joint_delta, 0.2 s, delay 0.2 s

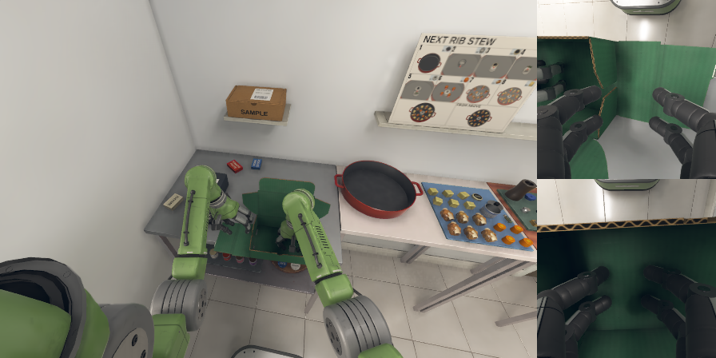R joints -25 -5 62 40 41 -120 -25, 490 -6 17, 1 0 -100, -2 100 0, 35, tips 18 -25 147, 18 26 146, -18 24 146, -18 -25 147. L joints 11 -12 60 63 82 -149 -30, 487 192 87, 1 -34 -94, -3 94 -34, 54, tips 18 35 147, 18 -35 147, -18 -35 147, -18 35 147. Torso joints 788. Base. Camera 107 15 756, 68 12 -72, 18 -98 0

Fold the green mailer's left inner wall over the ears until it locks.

R502502481499492521489510t500497501i500508502m500504501r500500501 L547447600407600418548501t500500500i500500500m500500500r500500500 T499 B500500500
